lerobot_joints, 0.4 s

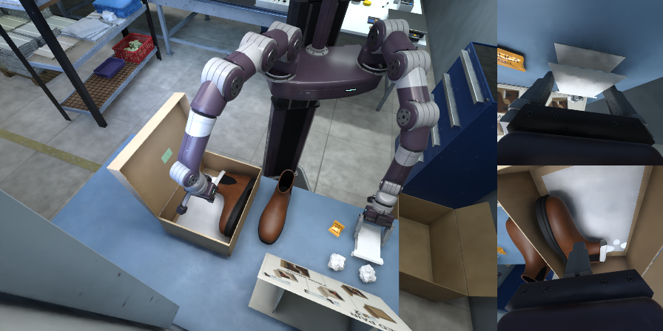R joints 44 79 -1 66 7 52 161, 397 -485 946, -14 25 -96, -50 -85 -16, 0. L joints -2 96 10 59 -38 -28 14, 587 105 807, 56 -31 -77, 48 88 0, 94. Torso joints 905. Base. Camera 834 -450 1727, -58 13 -80, 17 99 4
{"right_j1.pos": 44.0, "right_j2.pos": 78.8, "right_j3.pos": -1.3, "right_j4.pos": 66.3, "right_j5.pos": 6.5, "right_j6.pos": 52.2, "right_j7.pos": 160.6, "right_grip.pos": 0, "left_j1.pos": -2.0, "left_j2.pos": 96.2, "left_j3.pos": 10.2, "left_j4.pos": 59.4, "left_j5.pos": -38.3, "left_j6.pos": -27.8, "left_j7.pos": 13.8, "left_grip.pos": 100, "t1.pos": 905.5, "forward.pos": 0.0, "left.pos": 0.0, "turn_left.pos": 0.0}

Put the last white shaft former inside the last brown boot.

{"right_j1.pos": 44.0, "right_j2.pos": 78.8, "right_j3.pos": -1.3, "right_j4.pos": 66.2, "right_j5.pos": 6.5, "right_j6.pos": 52.2, "right_j7.pos": 160.6, "right_grip.pos": 0, "left_j1.pos": -2.1, "left_j2.pos": 96.2, "left_j3.pos": 10.3, "left_j4.pos": 59.4, "left_j5.pos": -37.8, "left_j6.pos": -27.8, "left_j7.pos": 13.3, "left_grip.pos": 96, "t1.pos": 905.5, "forward.pos": 0.0, "left.pos": 0.0, "turn_left.pos": 0.0}
